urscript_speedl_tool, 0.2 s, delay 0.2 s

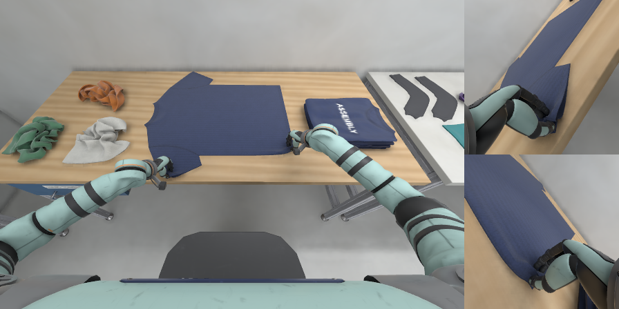R 254 600 437, 0 100 2, -26 -2 97, 13, tips 12 24 105, 18 50 106, 4 50 106. L -250 600 310, 0 100 2, -21 2 -98, 16, tips 13 -23 105, 18 -50 106, 4 -52 105. Base. Head 0 53. Camera 1414, 0 84 55, 100 0 0

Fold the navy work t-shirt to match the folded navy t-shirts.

speedl(in_tool([0.000, 0.000, 0.000, 0.00, 0.00, 0.00]), a=5) # right
rq_move(255) # right
set_thumb([0.001, 0.015, 0.001]) # right
set_index([0.000, -0.017, -0.006]) # right
set_middle([0.000, -0.014, 0.001]) # right
speedl(in_tool([0.000, 0.000, 0.000, 0.00, 0.00, 0.00]), a=5) # left
rq_move(253) # left
set_thumb([0.000, -0.014, 0.000]) # left
set_index([0.000, 0.008, 0.000]) # left
set_middle([0.000, 0.014, 0.001]) # left
set_base([0.000, 0.000, 0.00])
set_head([0.00, 0.00])
